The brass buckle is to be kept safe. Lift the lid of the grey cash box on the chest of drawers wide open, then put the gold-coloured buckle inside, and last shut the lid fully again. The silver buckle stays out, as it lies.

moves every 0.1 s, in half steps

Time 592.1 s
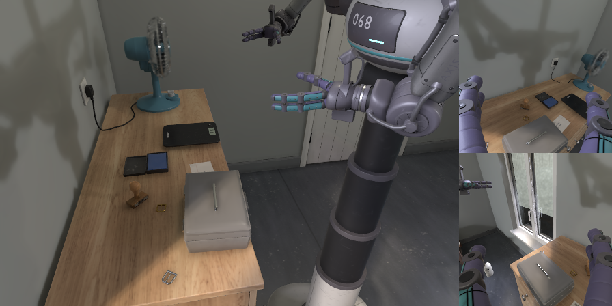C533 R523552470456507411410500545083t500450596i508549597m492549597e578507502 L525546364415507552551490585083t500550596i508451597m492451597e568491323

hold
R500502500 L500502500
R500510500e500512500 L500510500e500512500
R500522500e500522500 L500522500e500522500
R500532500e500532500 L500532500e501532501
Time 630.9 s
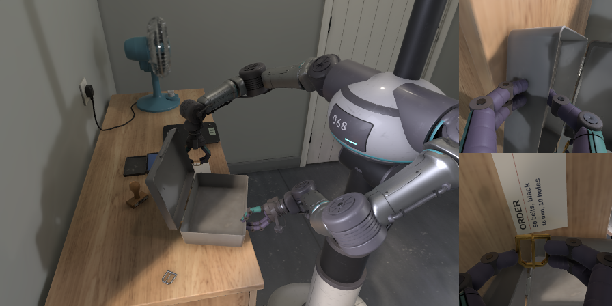C533 R476643451504599488600497509021t500481584i508512583m492514586e521585483 L512650394414552499448414500012t500512596i508488597m492488597e555601346

R582470465
R571476441500504500500e512496513 Lt500492497
R552484420500506500500
R530492408500506500500 Lt500492497
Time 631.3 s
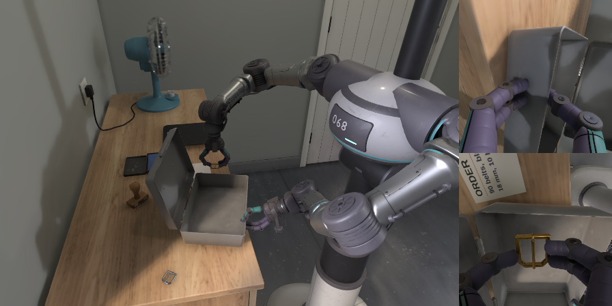C533 R492637437503599488600497505021t500481584i508512583m492514586e524584486 L512650394414552499448414500013t500512596i508488597m492488597e555601346

R516498402500506500500
R511506400499506499500
R510524410499506499500 Lt500492497
R506550427500506500500e486548437
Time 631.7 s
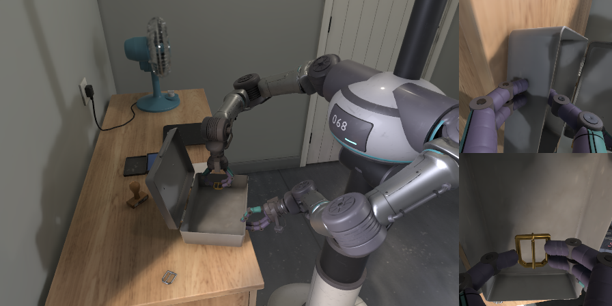C533 R494641417503599488600497501021t500481584i508512583m492514586e517591474 L512650394414552499448414500013t500512596i508488597m492488597e555601346

R504566451 Lt500493497
R502572479500502500500 Lm500501499
R502564496
R501548501
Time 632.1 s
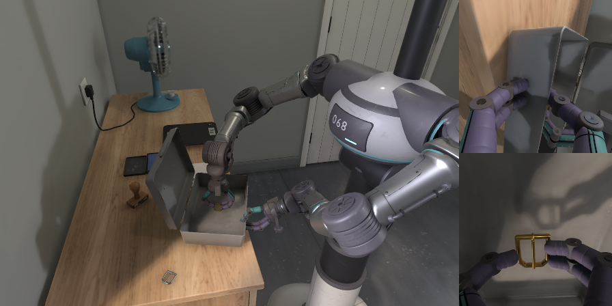C533 R494654412503599488600497499021t500481584i508512583m492514586e517599466 L512650394414552499448414500013t500512596i508488597m492488597e555601346

R500532500
R500524500
R500516500t500502499m500496498
Rt500501500m500500501
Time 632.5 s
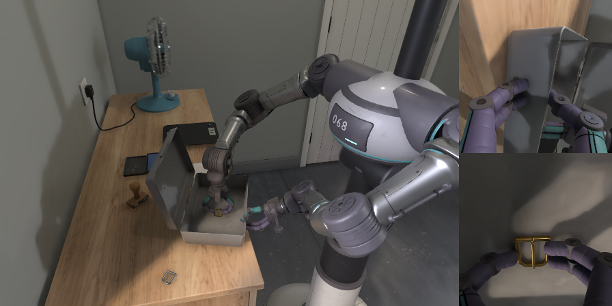C533 R494659412503599488600497499021t500481584i508512583m492515586e518601465 L512650394414552499448414500013t500512596i508488597m492488596e555601346

R501506501t500500501i500501501m500501501
Rt500499501i500502501
Rt500498500m500502500 Lm500501500
Ri500503501m500502500
Rt500494501i500508503m500506500
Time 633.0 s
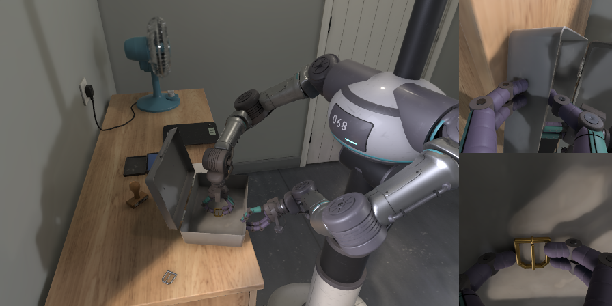C533 R494660412503599488600497499024t500479584i508512581m492516586e518601465 L512650394414552499448414500013t500512596i508488597m492488596e555601346

Rt500492500i500515504m500509499
Rt500490500i500520504m500509499 Lm500501501
Rt500491500i500520504 Lt500493498
Ri500518503
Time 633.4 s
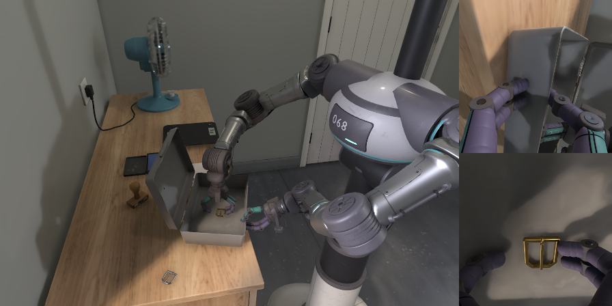C533 R494660412503599488600497499043t500470584i508523581m492525585e518601465 L513650394414552499448414500013t500513596i508488597m492489597e555601346

Rt500501501i500515504 Lm500501500
Rt500505500i500515504
Rt500505500
Ri500515504
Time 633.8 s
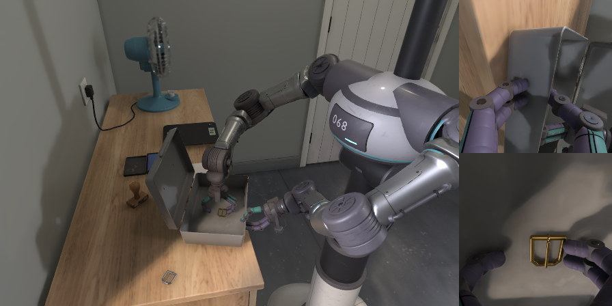C533 R494659412503599488600497499043t500471584i508525583m492526585e518601464 L512650394414552499448414500013t500513596i508488597m492489597e556601346

hold
Ri500515504
R503506500 Lt500492497m500500499
Ri500515504
hold
